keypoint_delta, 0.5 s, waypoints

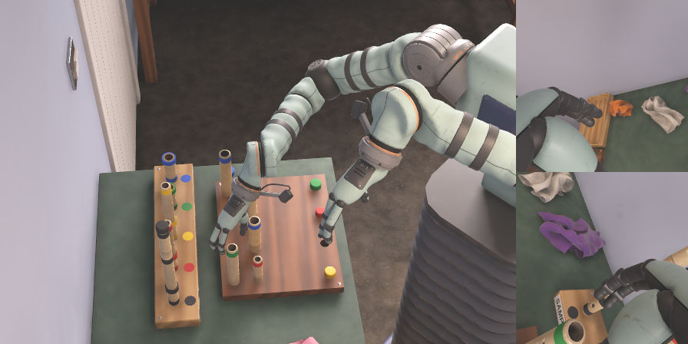R -71 1502 1060, -4 100 -4, -71 -5 -70, 54, tips 13 6 105, 20 72 106, 5 72 105. L 128 1071 803, 0 100 0, 69 0 73, 81, tips 13 10 103, 18 -89 104, 3 -90 105. Base. Camera 1668, -1 77 64, 100 1 0

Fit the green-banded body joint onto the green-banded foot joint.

R500516501497501496503501503t500502500i500499500m500499500 L499500501 B500500500
